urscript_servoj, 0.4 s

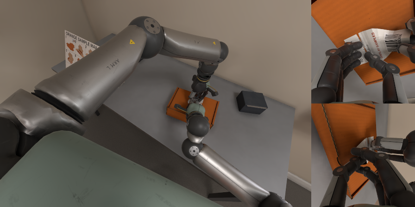R joints 26 15 -73 112 67 -72 9, 547 11 121, 77 13 -63, 64 -8 77, 0, tips 0 -2 145, 23 -14 138, 0 14 150, -23 -13 138. L joints 95 -2 -122 57 -64 21 121, 632 14 99, 1 -1 -100, -85 53 -2, 5, tips 0 12 144, 23 -10 146, 0 -11 146, -23 -11 146. Torso joints 754. Base. Head 24 54. Camera 121 29 690, 53 24 -81, 41 -91 0
servoj([0.4610, 0.2698, -1.2767, 1.9558, 1.1718, -1.2529, 0.1561]) # right
rq_move(255) # right
set_thumb([0.000, -0.002, 0.145]) # right
set_index([0.023, -0.014, 0.138]) # right
set_middle([0.000, 0.014, 0.150]) # right
set_ring([-0.023, -0.013, 0.138]) # right
servoj([1.6665, -0.0428, -2.1374, 0.9901, -1.1114, 0.3719, 2.1080]) # left
rq_move(246) # left
set_thumb([0.000, 0.012, 0.144]) # left
set_index([0.023, -0.010, 0.146]) # left
set_middle([0.000, -0.011, 0.146]) # left
set_ring([-0.023, -0.011, 0.146]) # left
set_torso([0.754])
set_base([0.000, 0.000, 0.0000])
set_head([0.4201, 0.9491])

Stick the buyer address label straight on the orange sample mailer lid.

servoj([0.5139, 0.2790, -1.3762, 1.9890, 1.3424, -1.2784, 0.0736]) # right
rq_move(221) # right
set_thumb([0.000, -0.020, 0.144]) # right
set_index([0.023, 0.011, 0.146]) # right
set_middle([0.000, 0.016, 0.146]) # right
set_ring([-0.023, 0.012, 0.146]) # right
servoj([1.6591, -0.0448, -2.1409, 0.9830, -1.1106, 0.3780, 2.1048]) # left
rq_move(239) # left
set_thumb([0.000, 0.014, 0.145]) # left
set_index([0.023, -0.011, 0.147]) # left
set_ring([-0.023, -0.012, 0.147]) # left
set_base([0.000, 0.000, 0.0002])
set_head([0.4178, 0.9495])
